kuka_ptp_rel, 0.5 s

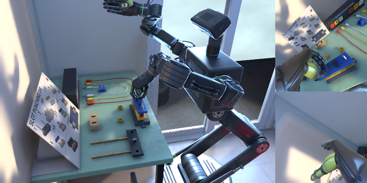R joints 116 53 -61 123 -144 89 -24, 468 -206 564, 85 51 17, 51 -86 2, 96, tips 15 -12 123, 21 106 124, 4 106 125, -13 107 122, -28 104 102. L joints 120 14 -100 121 79 -84 110, 377 -21 143, -1 0 -100, -100 -1 1, 21, tips 15 -27 124, 24 -63 125, 6 -63 125, -10 -43 56, -22 -42 50. Torso joints 305. Camera 608 1001 815, -18 -83 -52, -98 21 0

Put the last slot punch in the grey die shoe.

R: PTP_REL {A1 0.05, A2 -0.03, A3 0.01, A4 -0.04, A5 0.03, A6 0.01, A7 -0.03}
L: PTP_REL {A1 -1.47, A2 -1.03, A3 -2.83, A4 1.03, A5 -3.01, A6 1.47, A7 2.74}
L: GRIP(6.5)
